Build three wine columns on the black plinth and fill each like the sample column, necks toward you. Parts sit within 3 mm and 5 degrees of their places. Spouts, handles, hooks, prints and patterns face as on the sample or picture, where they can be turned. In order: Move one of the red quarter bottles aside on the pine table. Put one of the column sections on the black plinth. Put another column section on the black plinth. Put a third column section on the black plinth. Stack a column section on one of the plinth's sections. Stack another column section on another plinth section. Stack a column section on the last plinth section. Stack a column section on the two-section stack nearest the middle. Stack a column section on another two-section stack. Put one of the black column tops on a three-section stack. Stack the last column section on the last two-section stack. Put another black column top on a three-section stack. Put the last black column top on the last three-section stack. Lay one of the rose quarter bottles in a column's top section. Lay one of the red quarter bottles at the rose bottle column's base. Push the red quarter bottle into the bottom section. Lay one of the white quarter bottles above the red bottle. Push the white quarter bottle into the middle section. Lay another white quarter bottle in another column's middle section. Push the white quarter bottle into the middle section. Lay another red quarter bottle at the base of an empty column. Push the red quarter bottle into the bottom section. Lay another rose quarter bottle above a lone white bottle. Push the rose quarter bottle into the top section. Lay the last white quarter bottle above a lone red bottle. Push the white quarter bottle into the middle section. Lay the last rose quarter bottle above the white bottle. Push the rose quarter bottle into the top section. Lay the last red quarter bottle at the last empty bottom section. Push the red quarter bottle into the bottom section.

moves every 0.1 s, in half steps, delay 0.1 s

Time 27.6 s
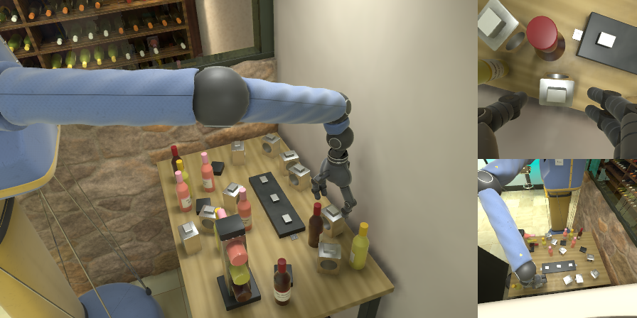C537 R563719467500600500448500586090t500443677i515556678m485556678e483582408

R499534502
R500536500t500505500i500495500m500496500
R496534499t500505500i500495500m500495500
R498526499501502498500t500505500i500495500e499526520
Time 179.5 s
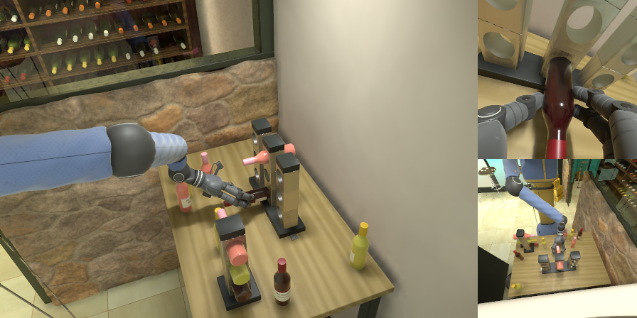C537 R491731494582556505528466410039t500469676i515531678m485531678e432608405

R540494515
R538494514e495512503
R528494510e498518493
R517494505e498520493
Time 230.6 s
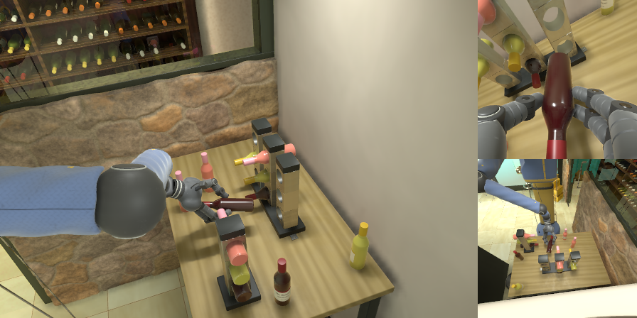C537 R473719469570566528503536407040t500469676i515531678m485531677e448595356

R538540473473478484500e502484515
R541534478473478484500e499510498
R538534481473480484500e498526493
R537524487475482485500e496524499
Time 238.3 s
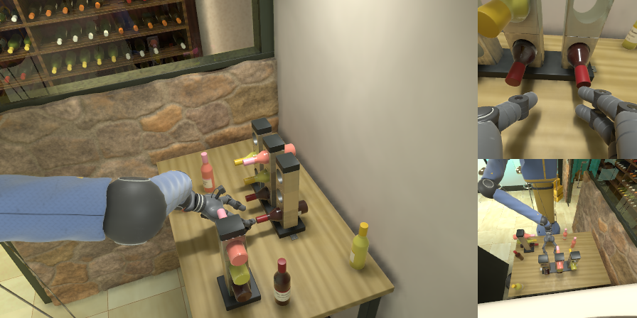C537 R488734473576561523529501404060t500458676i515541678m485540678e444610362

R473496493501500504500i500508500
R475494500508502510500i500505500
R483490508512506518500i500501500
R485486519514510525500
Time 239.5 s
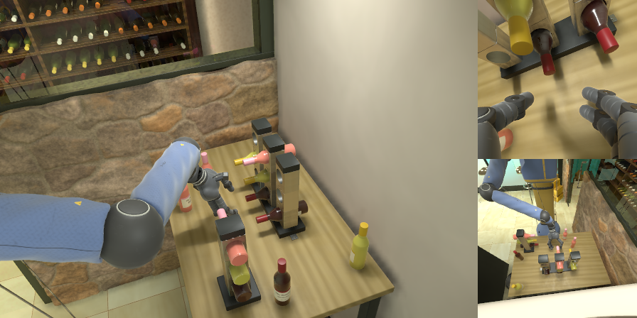C537 R474725489542586529493534406072t500452676i515547678m485547678e442619357

R476472541510518532500
R478470542511518530500
R476468541511518530500
R476466541513518530500
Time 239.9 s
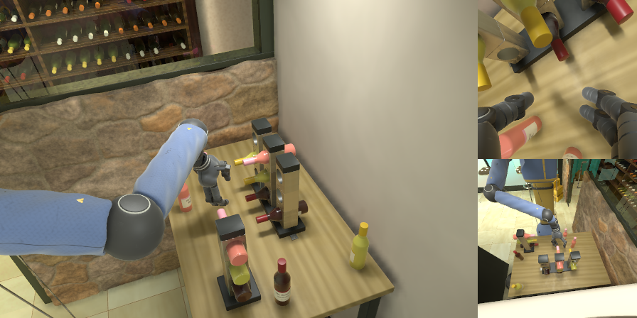C537 R469719498524592531472538412072t500452676i515547678m485547678e441620363

R478464542514518531500
R476464541514516531500
R476466541514516531500
R476468541513516530500
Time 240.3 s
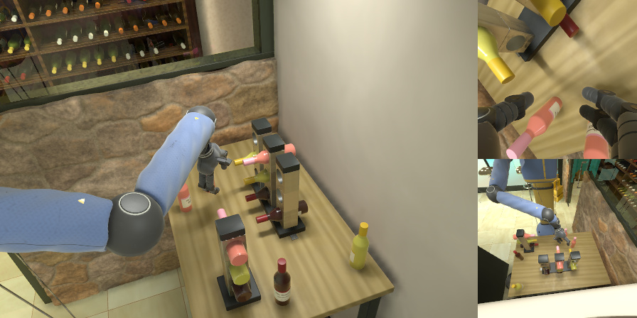C537 R464712507507592539452538421072t500452676i515547678m485547678e440623366

R476468541513516530500
R476468541513518530500
R476468541513518530500
R477470539512516532500
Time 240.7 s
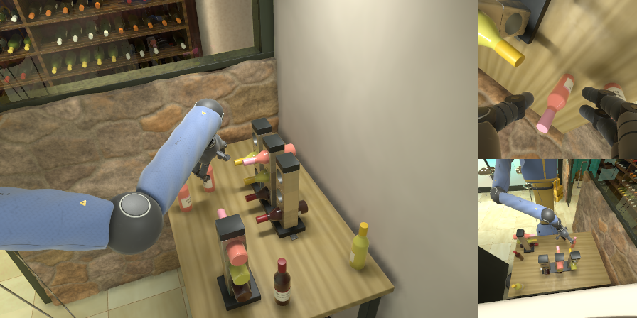C537 R459705516492588547434531432072t500452676i515547678m485547678e438626370

R477472537512514532500
R480474536510516532500
R480478534508516533500
R484482529506514533500
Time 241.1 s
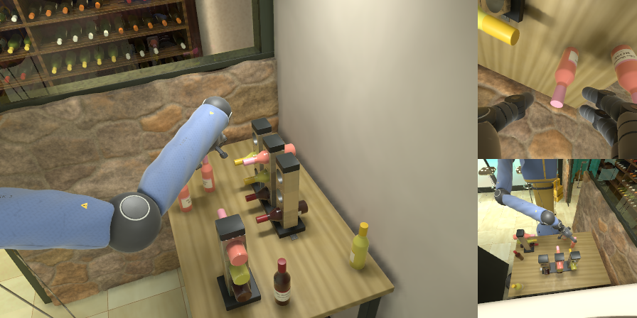C537 R455700524477580555420517442072t500452676i515547678m485547678e435630375

R487486524504512530500
R490492516504510524500
R494500507502508517500
R496502501502504509500
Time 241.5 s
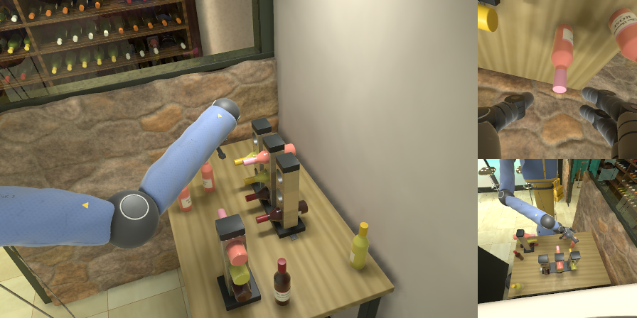C537 R453698527467573559414502449072t500452676i515547678m485547678e433633378

hold
R498496501500500500500
hold
R498502501t500504500i500496500m500496501
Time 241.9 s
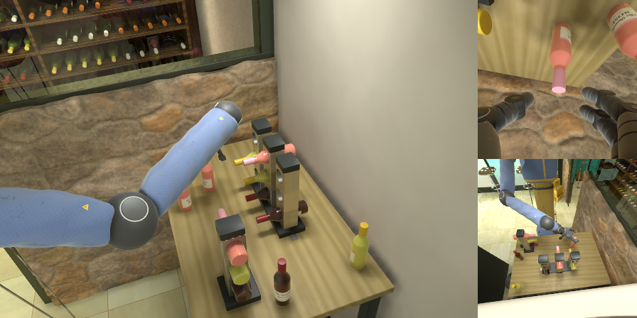C537 R453698527466572560414501450072t500452676i515547678m485547678e433633378

R498520501t500505500i500495500m500495501
R498540501498500499500t500505500i500495500m500495500
R498558501t500505500i500495500m500495500
R498570501498500499500t500505500i500495500m500495500
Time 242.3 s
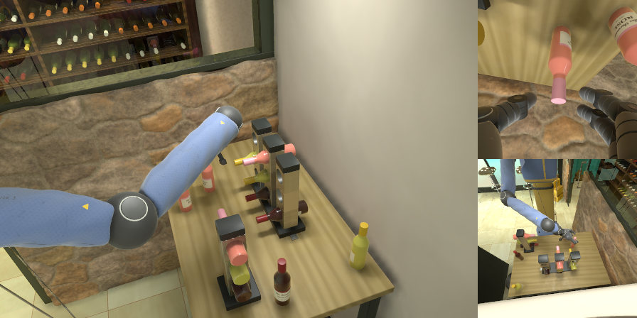C537 R453707527466573559414501449061t500458677i515542678m485541678e431635380

R498574499t500505500i500495500m500495500
R498568499t500505500i500494500m500495500
R496552499t500505500i500494500m500495500
R496538501t500505500i500494500m500495500
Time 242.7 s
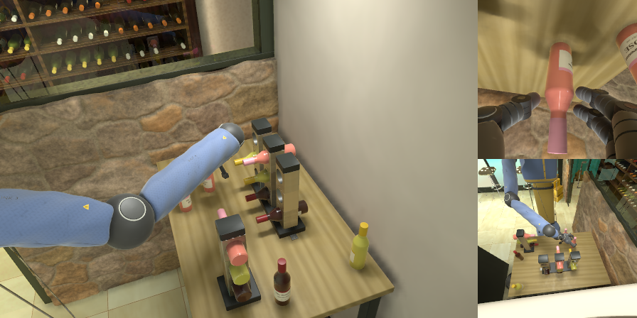C537 R453722527465573559414500449049t500464677i515535678m485535678e428640383

R498524499t500505500i500494500m500495500
R498514501t500505500i500499500m500495500
R498506499t500501500i500498500m500499500
Rt500508498i500493498m500494498
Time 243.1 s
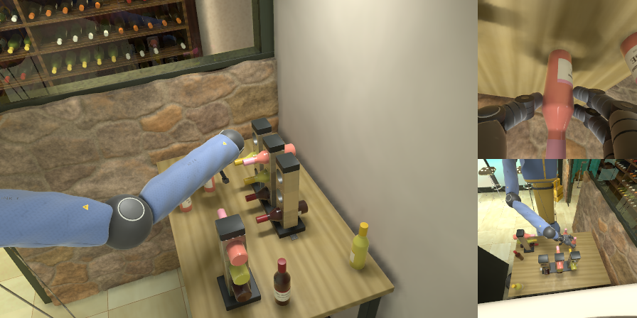C537 R453725527466573559414500449043t500467677i515533679m485532678e427641384

Rt500515495i500486496m500488497
Rt500521493i500482495m500484496
Ri500483495m500485496
Rm500485496
R496500499
R496490499501500498500
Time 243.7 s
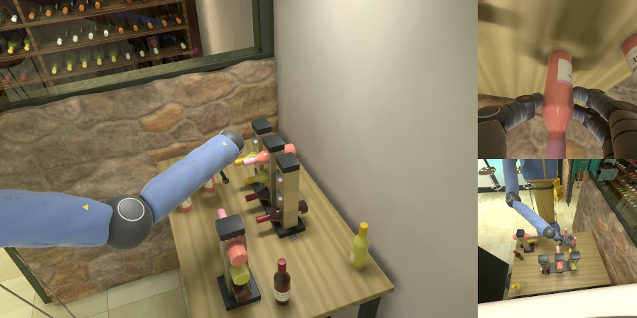C537 R453725527466573559414500449040t500468676i515531678m485530678e427641384

R496478499503502495500
R498470501508502488500
R496468501512502478500e498528448
R496468499517504474500e495536434
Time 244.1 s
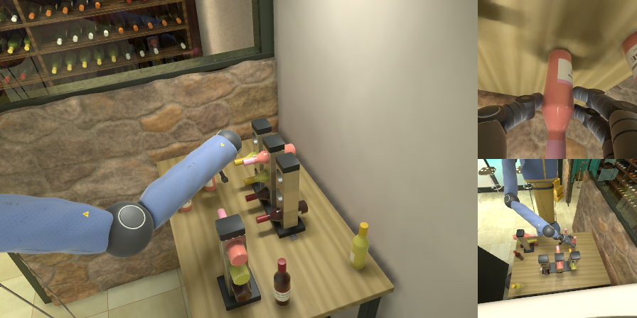C537 R453722527472573562413508451040t500468676i515531678m485530678e427645375

R496466499518504472500
R502462501519504470500
R504466501519504468500
R508466500519504468500
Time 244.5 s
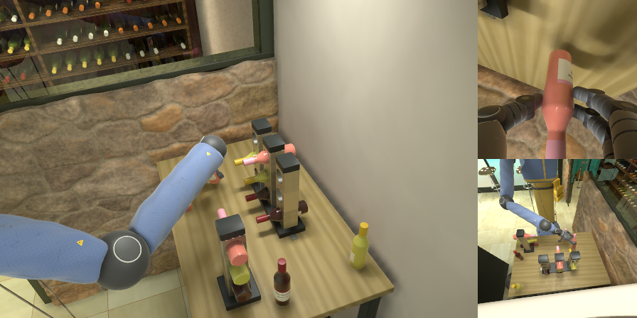C537 R454715527490569572417533456040t500469676i515531678m485530678e427651360

R510464503519504468500
R514462504519504468500
R514462502517504467500
R514462504517504467500
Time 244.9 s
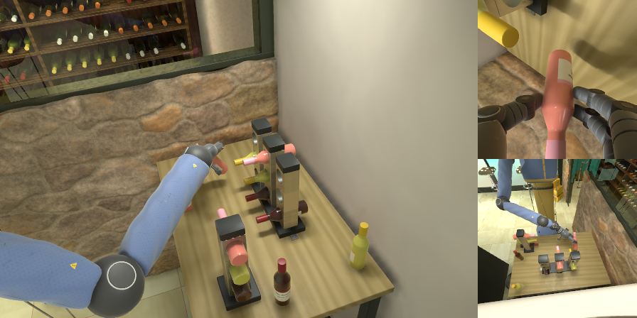C537 R458707528508559580427558464040t500469676i515531678m485530678e425655350

R514460504517504467500
R512462503517504467500
R511464499515506467500
R511466497515506467500
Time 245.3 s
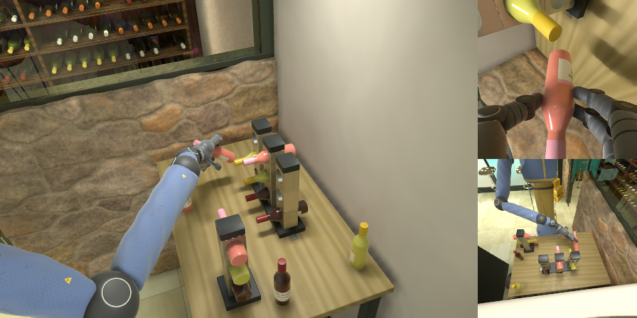C537 R462699528523546586442577474040t500469676i515532678m485531678e423658344

R510468494515506467500
R512474487515506467500
R512478480516506465500
R513482475516506465500
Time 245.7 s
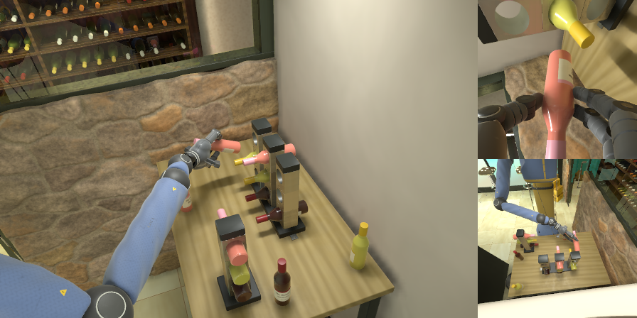C537 R466693525536530588463591485040t500469676i515532678m485531678e420661338

R516484473515508467500
R516490471513508466500
R516490473513508466500
R513494476513508468500
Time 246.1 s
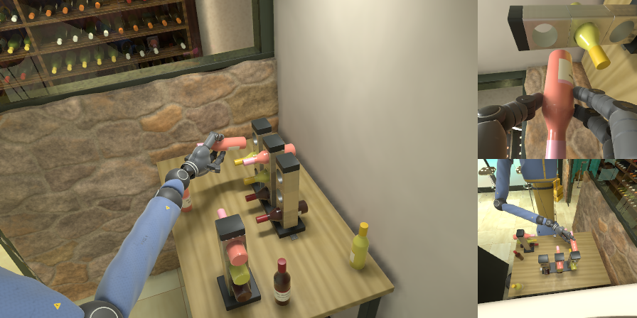C537 R470690519546511588486599495040t500469676i515532678m485531678e416666334

R510498484510508472500
R511496497508506479500
R513496506505504489500
R509496506
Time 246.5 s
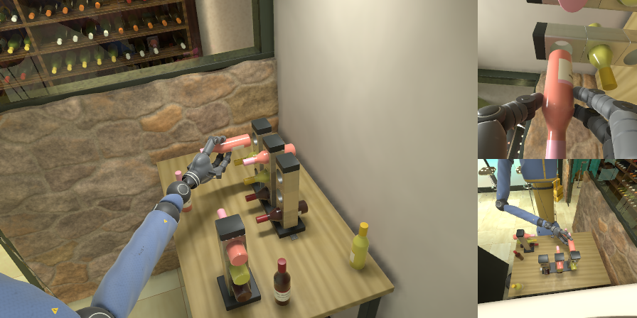C537 R473690516551497586504600501040t500469676i515532678m485531678e413669336

R501498502501500498500
hold
hold
hold
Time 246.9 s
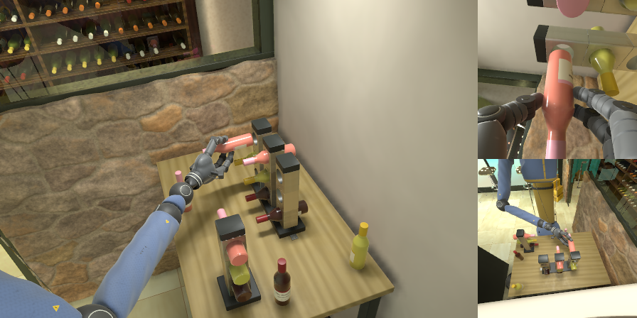C537 R474690516551496586505600502040t500469676i515532678m485531678e413669336

hold
R497496503
hold
R497496503
hold
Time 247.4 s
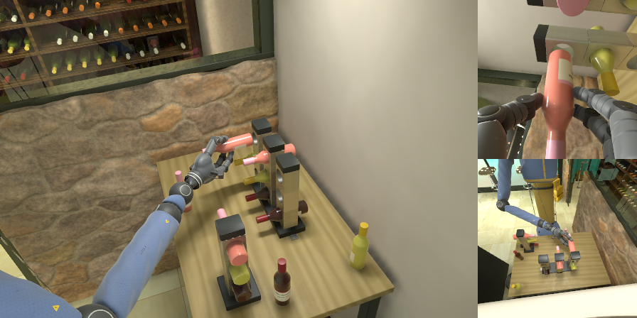C537 R474690517551496586505600502040t500469676i515532678m485531678e413669337

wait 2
R499496502500500500500
R504494501499500504500
R508494502499498504500
R507496504499498504500
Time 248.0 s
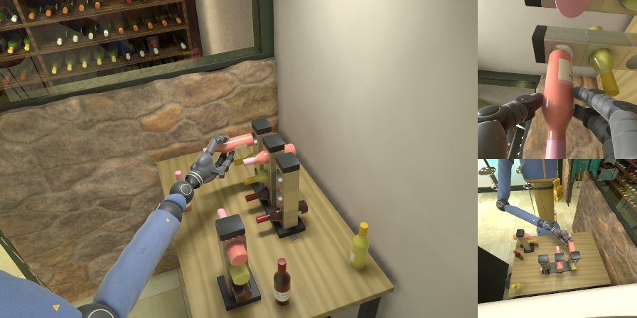C537 R476690517551498586502600501040t500469676i515532678m485531678e414669336

R507496504
R509494505
R509494505
R507496506
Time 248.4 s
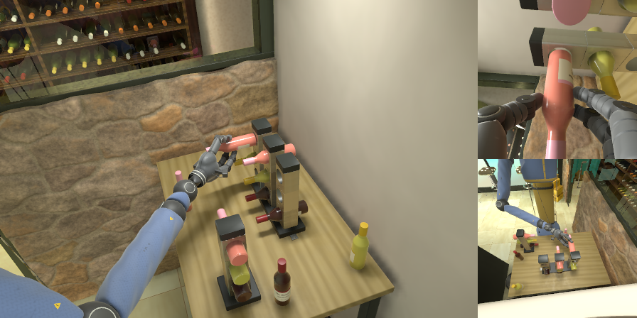C537 R478690518550499586501600501040t500469676i515532678m485531678e415668337

R505496503
R505496503
hold
hold
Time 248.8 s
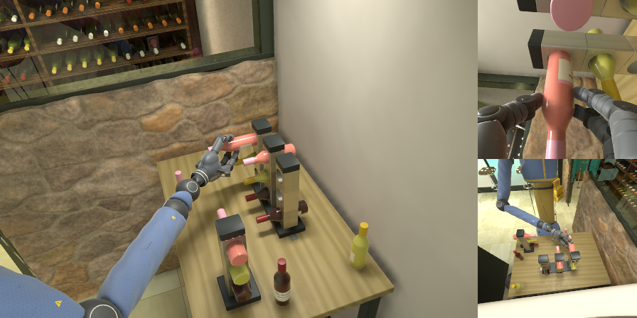C537 R480690518550499586501600501040t500469676i515532678m485531678e415667338

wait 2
R505496503
R517494507
R530494512
R536496514
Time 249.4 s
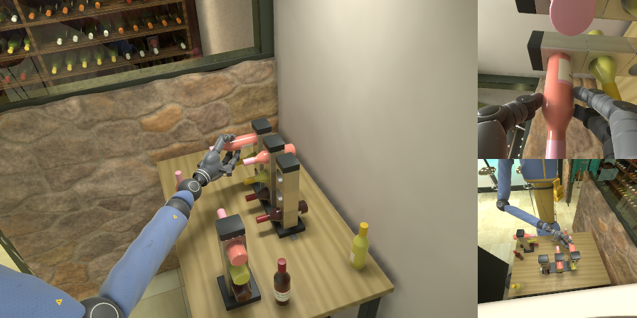C537 R482690519550499586501600501040t500469676i515532678m485531678e416666340

R538496512
R538496512
R528494512
R516496509498498499500
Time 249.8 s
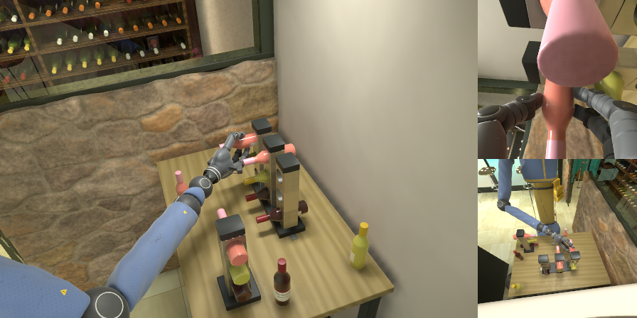C537 R491690522550498586501600501040t500469676i515532678m485531678e418664345

R508496502
hold
hold
hold
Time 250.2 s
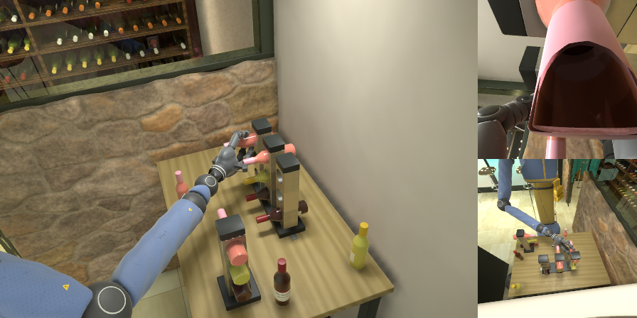C537 R493690522549499587501600500040t500469676i515532678m485531678e419663345

R497498503t500515496i500487497m500488497
R497500503t500505499i500495499m500496499
Rt500499500i500501500m500501500
Rt500498500i500502500m500502500
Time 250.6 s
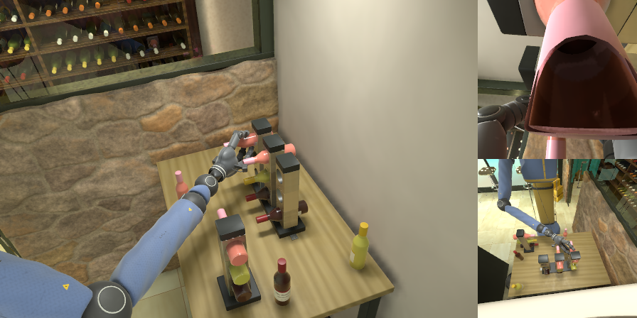C537 R493690523549499587501600501042t500468676i515533678m485532678e418664346

Rt500497500i500503500m500503500
Rt500496500i500504500m500503500
R496498501t500492500i500508500m500507500
R481498495i500507500m500506500
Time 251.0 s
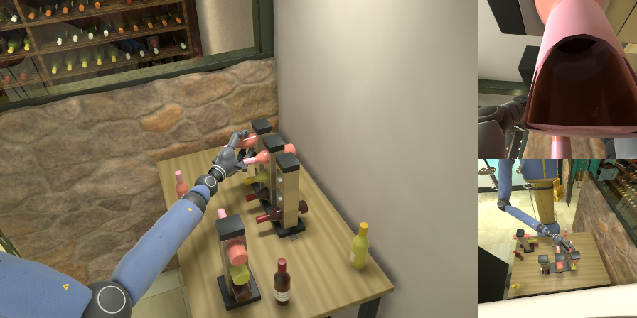C537 R493690523549499587501600501052t500463676i515538678m485537678e418664346

R460498487498500499500t500495500i500503500
R437498481492500498500
R421498479489500495500i500499500
R421498479485500494500
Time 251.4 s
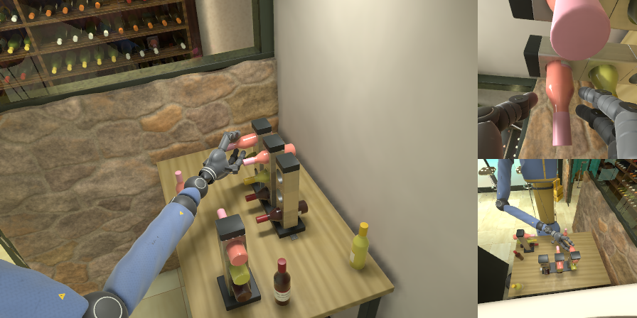C537 R481690519550503587503600496060t500458676i515541678m485541678e417665338

R432500484481500493500
R448506486479500492500
R458512487479500494500
R469520485485498496500
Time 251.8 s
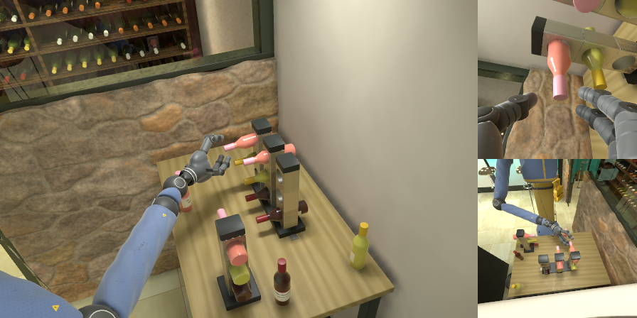C537 R469692515551513585507598480060t500458676i515541678m485541678e418663332

R479530484490498497500
R489538487494500498500e498504493
R498538491
R502526494
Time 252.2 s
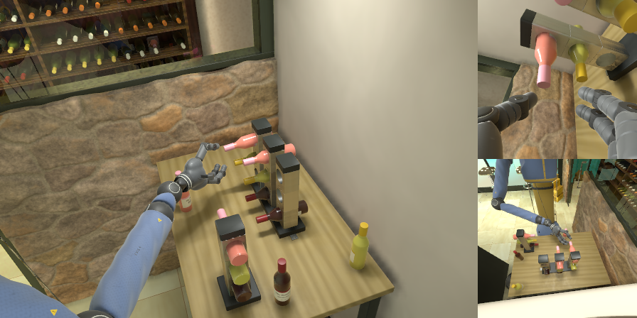C537 R467700511550517585509597476060t500458676i515541678m485541678e417664330

hold
hold
hold
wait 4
R508498502
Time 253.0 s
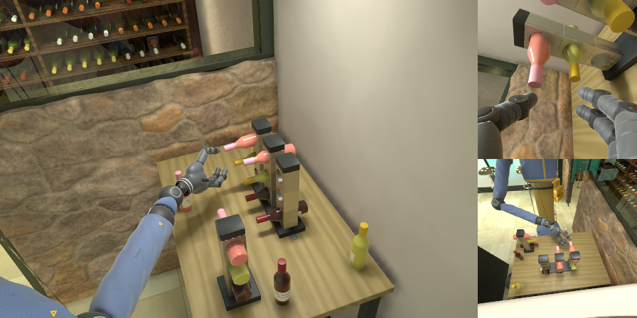C537 R467702511550517585509597476060t500458676i515541678m485541678e417664330

R519498505
R523494508
R520492510
R523492508
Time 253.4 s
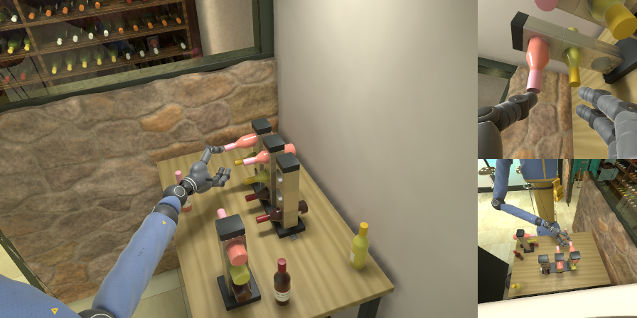C537 R471701512550516585509597476060t500458676i515541678m485541678e418663331

R521492508
R517494507
R511498505
R507498504
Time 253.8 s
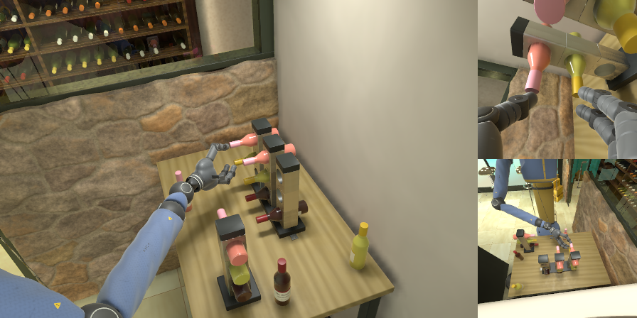C537 R476701513550516585509597476060t500458676i515541678m485541678e419662333

R503498503
R501498502
hold
R499496504
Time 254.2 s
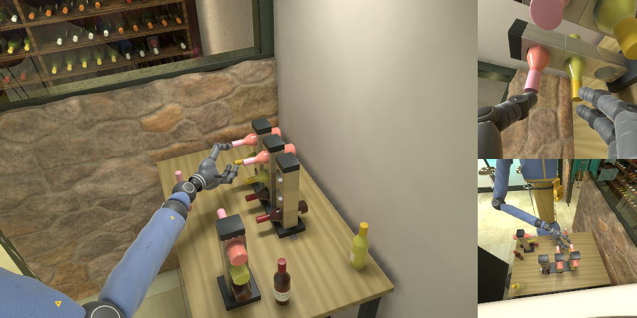C537 R477701514550517585509597476060t500458676i515541678m485541678e420662333

hold
hold
Rt500500501
R494498500
R475496493
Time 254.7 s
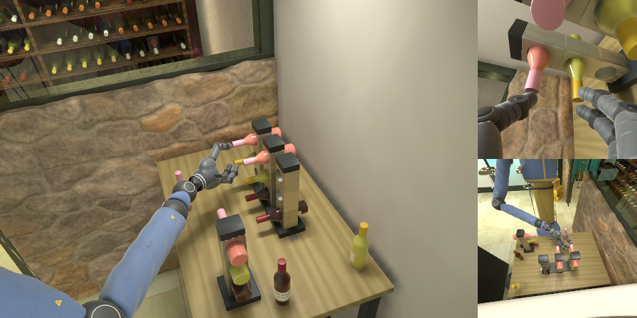C537 R477700514550517585509597476061t500458677i515541678m485541678e420662334

R450492486
R429476479t500500499
R419458476
R419446476
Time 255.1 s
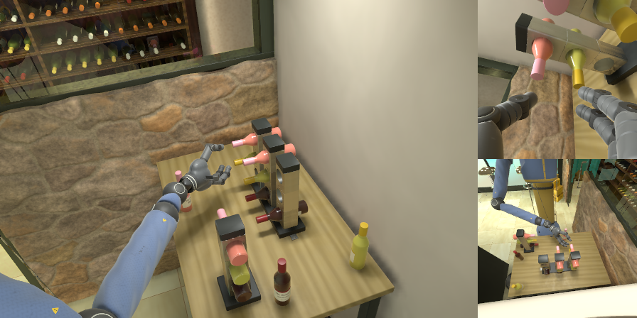C537 R466697510551517585508597476060t500458677i515541678m485541678e418663327

R425444478
R438452483
R455466490
R474482495
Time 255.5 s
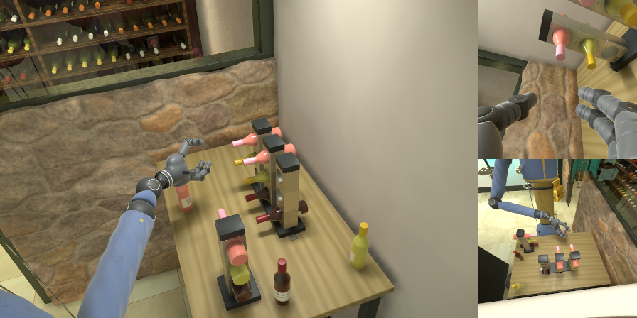C537 R451687505551517585508597475061t500458676i515541678m485541678e417663321

hold
hold
hold
hold
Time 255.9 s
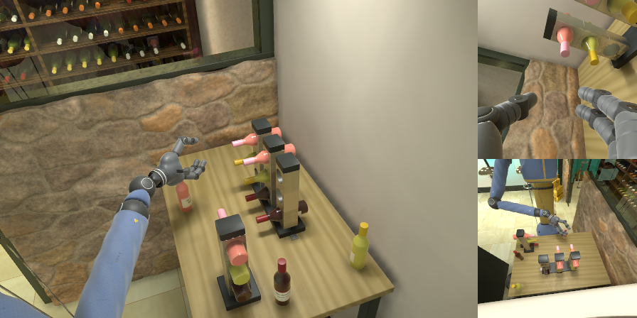C537 R450686505550517585509597476061t500458676i515541678m485541678e416663321

B504504500
B511511500
B518520500
B525527500
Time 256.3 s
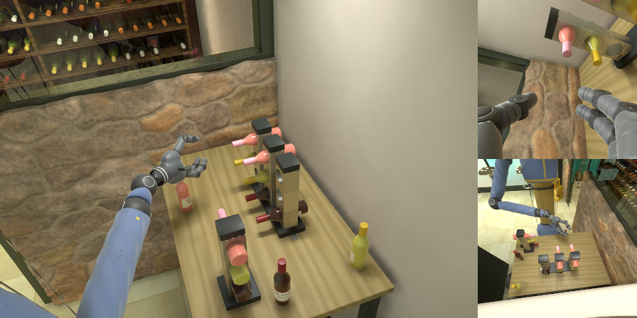C537 R452685510550516585509597476061t500458676i515541678m485541678e419663327

B531534501
B537539501
B541543501
B543546501
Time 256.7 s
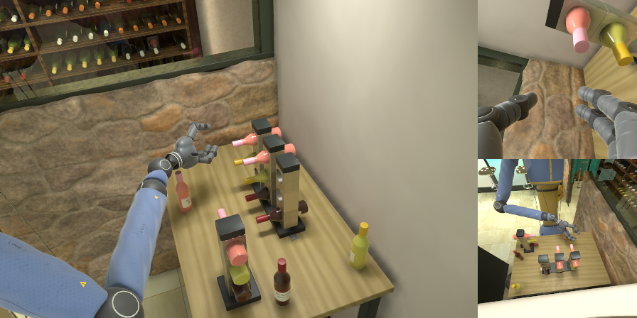C537 R462686532550517585509597476061t500458676i515541678m485541678e429663348

R496496499 B544548501
B544548500
B544547501
B541543501
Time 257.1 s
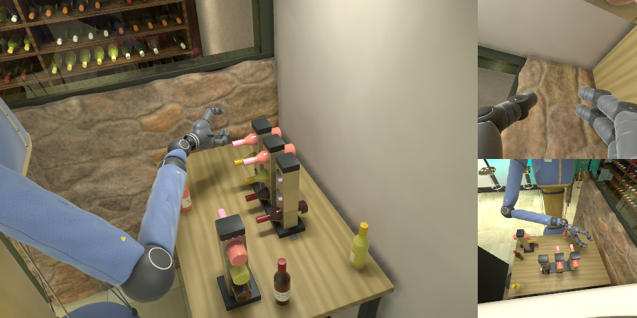C537 R474686558550517585509597476061t500458676i515541678m485541678e441663373

B536538501
B531533501
B525527500
B518519500
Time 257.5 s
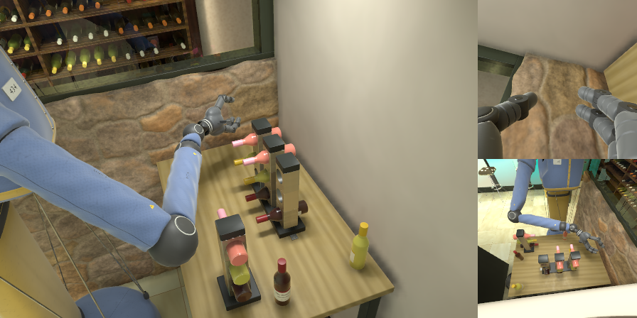C537 R482686576550517585509597476061t500458676i515541678m485541678e450663391

B510511500
hold
hold
hold
